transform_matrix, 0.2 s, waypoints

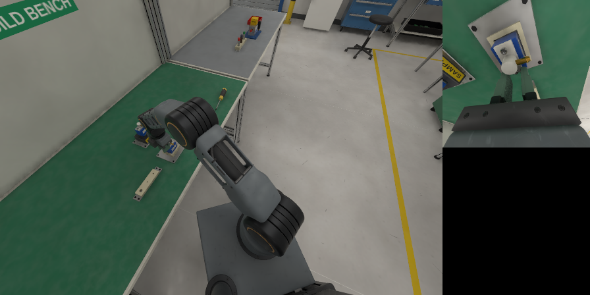R 527 297 73, -1 0 -100, -77 -64 1, 19. Base. Camera 9 148 737, 55 -15 -82, -26 -97 0
matrix: 0.642 -0.766 -0.010 0.527 -0.766 -0.642 -0.002 0.297 -0.005 0.009 -1.000 0.073; gripper: 0.019
base: 0.000 0.000 0.000

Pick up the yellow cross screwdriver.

matrix: 0.642 -0.766 -0.010 0.526 -0.766 -0.642 -0.002 0.296 -0.005 0.008 -1.000 0.082; gripper: 0.000
